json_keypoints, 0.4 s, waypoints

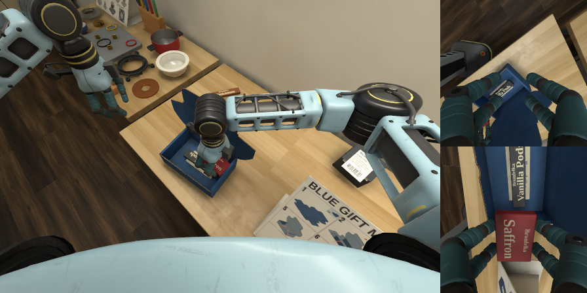R 359 14 172, -1 -2 -100, 77 -64 0, 43, tips 19 -27 130, 19 32 131, -19 31 131, -19 -29 131. L 460 272 316, 0 0 -100, 99 14 0, 32, tips 18 24 131, 19 -24 131, -19 -23 132, -19 24 132. Base. Head 0 60. Camera 120 1 694, 49 -1 -87, -1 -100 0
{"right": {"points": [361.0, 15.9, 292.2, 335.2, 34.2, 172.2, 383.5, -6.3, 172.2], "thumb": [18.9, -27.5, 130.1], "index": [18.6, 31.8, 130.6], "middle": [-18.6, 30.5, 130.7], "ring": [-18.6, -28.8, 130.6]}, "left": {"points": [460.2, 271.9, 436.0, 485.3, 275.8, 315.9, 434.1, 268.4, 316.1], "thumb": [18.5, 24.2, 131.0], "index": [18.6, -23.7, 131.3], "middle": [-18.6, -23.4, 131.6], "ring": [-18.6, 24.2, 131.6]}, "base": [0.0, 0.0, 0.000], "head": [-0.008, 1.055]}

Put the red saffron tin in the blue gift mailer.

{"right": {"points": [421.8, 73.5, 241.9, 402.4, 87.4, 121.9, 441.1, 58.3, 122.0], "thumb": [18.8, 0.6, 119.7], "index": [18.6, -10.7, 112.8], "middle": [-18.6, -12.0, 111.1], "ring": [-18.6, 12.2, 111.2]}, "left": {"points": [460.2, 272.2, 435.9, 485.4, 275.9, 315.8, 434.1, 268.5, 316.0], "index": [18.6, -23.5, 131.3], "middle": [-18.6, -23.5, 131.5], "ring": [-18.6, 24.2, 131.5]}}
